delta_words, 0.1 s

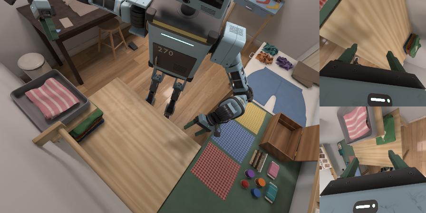R -403 472 560, 23 79 -56, -64 56 53, 87. L 292 768 268, -56 81 -20, -83 -52 22, 86. Base. Camera 1709, 12 87 47, 99 -14 0

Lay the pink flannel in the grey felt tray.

R right 8 down 2 away 29 tipaway 1 ccw 1 open 11 L right 0 tipaway 0 open 11
